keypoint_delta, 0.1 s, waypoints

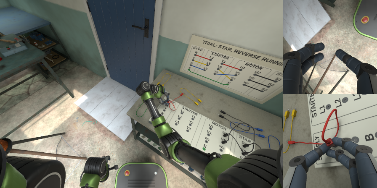R 188 687 452, 59 78 -19, -61 28 -74, 0, tips 0 -9 145, 12 13 146, -12 -2 142. L -219 856 84, -7 90 43, 16 44 -88, 22, tips 0 20 145, 12 -19 146, -12 -19 146. Base. Head 0 53. Camera 1551, 0 80 60, 100 0 0

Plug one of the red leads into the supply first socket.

R502513500499500500499500500t500509496i500482492m500499499 L501500500500502496498498504t500499500i500500500m500499500 B500500501 E499500
